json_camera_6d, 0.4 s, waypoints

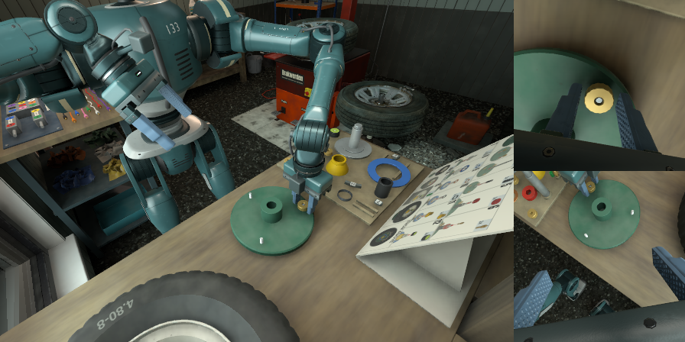R -159 -91 476, 59 62 52, -5 67 -74, 110. L 123 86 627, 5 75 66, 66 47 -59, 39. Base. Camera 526, -6 -75 -66
{"right": {"position": [-0.159, -0.091, 0.476], "rotation": [0.808, -0.411, -0.423, -0.048, 0.669, -0.742], "gripper": 0.110}, "left": {"position": [0.123, 0.086, 0.627], "rotation": [0.749, -0.467, 0.470, 0.660, 0.468, -0.588], "gripper": 0.039}, "base": [0.000, 0.000, 0.000]}

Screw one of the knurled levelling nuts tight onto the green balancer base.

{"right": {"position": [-0.159, -0.091, 0.475], "rotation": [0.808, -0.411, -0.423, -0.048, 0.669, -0.742], "gripper": 0.110}, "left": {"position": [0.123, 0.086, 0.628], "rotation": [-0.038, -0.656, 0.754, 0.998, -0.066, -0.007], "gripper": 0.039}, "base": [0.000, 0.000, 0.000]}
